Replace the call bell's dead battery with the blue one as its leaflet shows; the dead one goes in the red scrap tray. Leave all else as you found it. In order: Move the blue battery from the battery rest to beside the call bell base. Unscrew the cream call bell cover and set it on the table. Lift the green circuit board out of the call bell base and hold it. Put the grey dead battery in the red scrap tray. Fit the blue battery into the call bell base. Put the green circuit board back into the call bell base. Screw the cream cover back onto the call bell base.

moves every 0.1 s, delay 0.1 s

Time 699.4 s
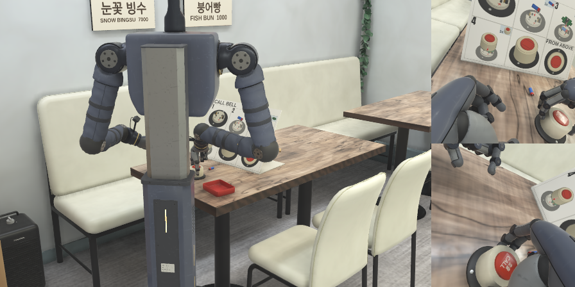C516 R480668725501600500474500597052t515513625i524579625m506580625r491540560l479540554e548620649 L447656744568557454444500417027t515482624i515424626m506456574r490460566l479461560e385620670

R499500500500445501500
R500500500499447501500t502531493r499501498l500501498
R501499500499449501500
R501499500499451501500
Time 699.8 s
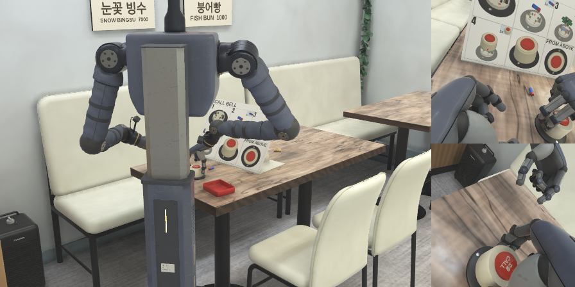C516 R480668725501600500412501548052t515513625i524579625m505580625r490540558l479541552e568606673 L447656744568557454444500417027t515482624i515424626m506456574r490460566l479461560e385620670

R500500500499451501500r500502499
R500500501499449500500
R500500501500447500500
R500500500499445500500
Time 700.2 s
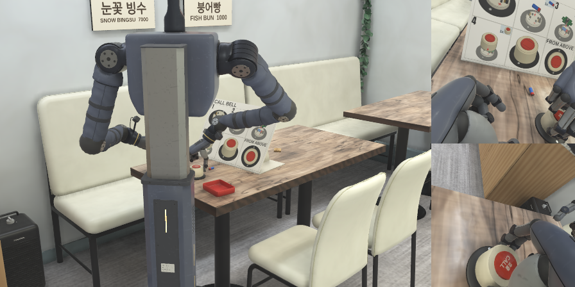C516 R480667725501600500403501477052t515513624i524580625m506580625r490542556l478542551e566595694 L446656744568557454444500417027t515482624i515424626m506456574r490460566l479461560e385620670

R500500500499444500500
R500500500499443500500e455489533
R500500500500443500500
R500500500500443499500
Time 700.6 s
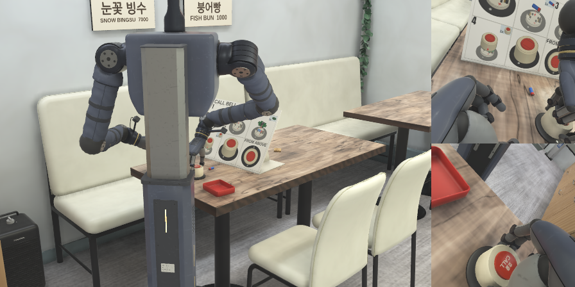C516 R480667725499600500450500413052t516513624i524580625m505580626r490543556l478542551e550591708 L446656744568557454444500417027t515482624i515424626m506456574r490460566l479461560e385619670

R500499500500443499500
R500500500500443499500e459488516
R500500500500445499500
R500500500500450499500
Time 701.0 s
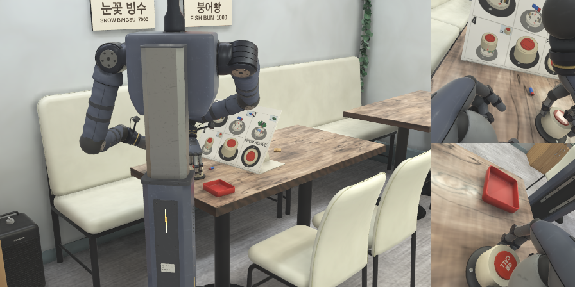C516 R480667725499600500531500405052t516513624i524580625m505580626r490543556l478542551e532587716 L446656744568557454444500417027t515482624i515424626m506456574r490460566l479461560e385619670

R500500500500456499500e485505498
R500500500500465500500t500530493i498486498m501485496e493513492
R500500500500474500500
R500500500500481500500e498504497
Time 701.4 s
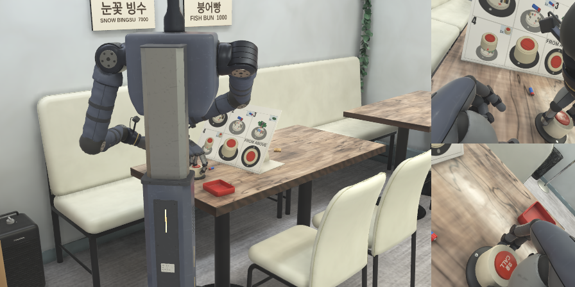C516 R480667725500600500582500443052t515513624i524580625m506580626r490543556l478542551e525588716 L446656744568557454444500417027t515482624i515424626m506456574r490460566l479461560e385619670

R500499500500486499500
R500496500501492499500
R500494500501497500500
R500496500
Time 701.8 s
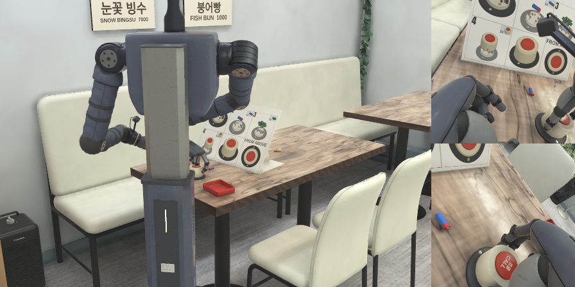C516 R480666725500600500593500462052t514513624i524580625m507580626r490543556l478542551e524588716 L446656744568557454444500417027t515482624i515424626m506456574r490460566l479461560e385619670

R500498500
hold
hold
R500497500
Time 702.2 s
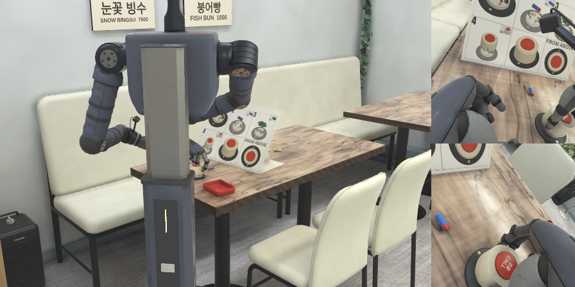C516 R480665725500600500593500463052t514513624i524580625m507580626r490543556l478542551e525587716 L446656744568557454444500417027t515482624i515424626m506456574r490460566l479461560e385619670

R500494499e501494504
R500489500t503530494e501488508
R501485500500501500500e503486509
R506481499500504500500e508484509
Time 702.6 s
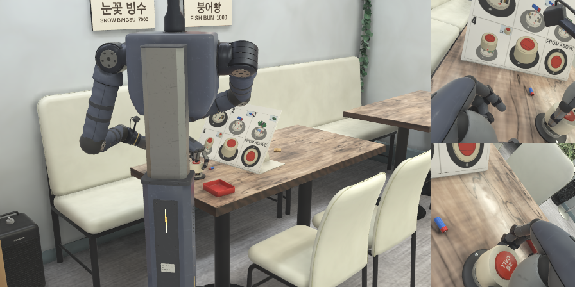C516 R480662725500600500593500463052t514513624i524580625m507580626r490543556l478542551e525585718 L446656744568557454444500417027t515482624i515424626m506456574r490460566l479461560e385619670

R512481498500508500500e514482509
R519486497499513500500e520483507
R524493496499517500500e524486504
R526498496500518500500e528492499
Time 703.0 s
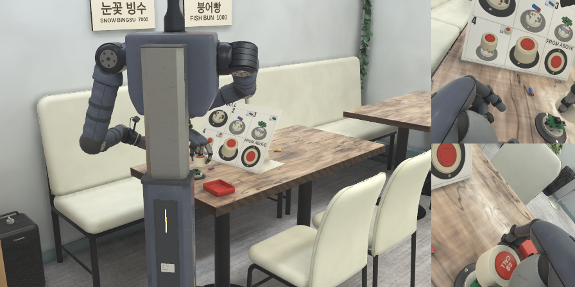C516 R486655724500600500586500449052t514513624i524580625m507580626r490543556l478542551e531578722 L446656744568557454444500417027t515482624i515424626m506456574r490460566l479461560e385619670

R526500495500518500500e530498495
R526500495499518500500
R527500496499519500500
R527501496500519500500
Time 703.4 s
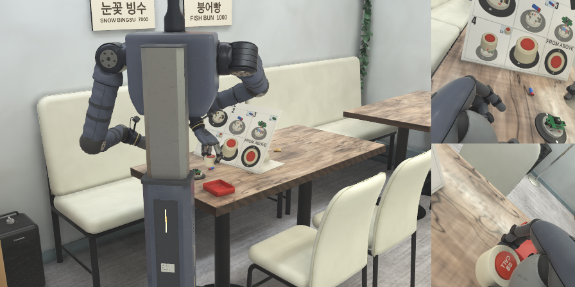C516 R497655722500600500569500428052t514513624i524580625m507580626r490543556l478542551e544576720 L446656744568557454444500417027t515482624i515424626m506456574r490460566l479461560e385619670

R525506495500518500500
R521518496500515500500
R516530497500511500500
R509530499500506500500
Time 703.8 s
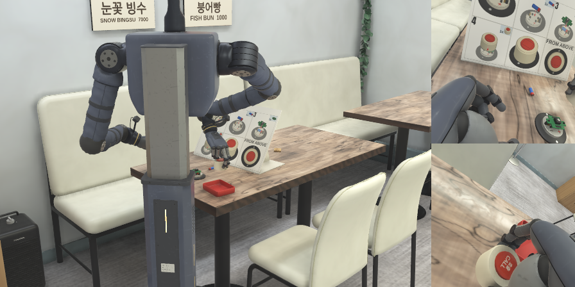C516 R507660720500600500550500413052t514513624i524580625m507580626r490543556l478542551e555577714 L446656744568557454444500417027t515482624i515424626m506456574r490460566l479461560e385619670

R503524500t504530493
R500515500
R500507500t502523496i499489498m500489497
R500502500t500508500i500496500m500496500
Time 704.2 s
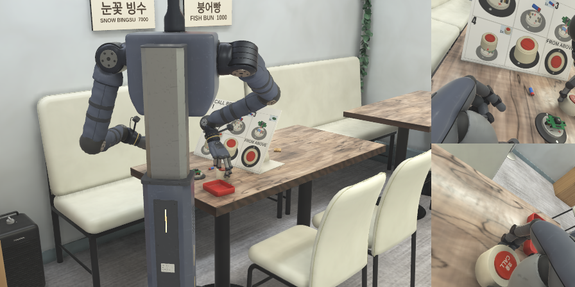C516 R509669720500600500547500412052t516513624i524580625m507580625r490543556l478542551e555583712 L446656744568557454444500417027t515482624i515424626m506456574r490460566l479461560e385619670

Rt498499500i500501500m500501500
Rt499498500i500502500m500502500
Rt499497500i500503500m500503500
R500500500t500497500i500504500m500504500
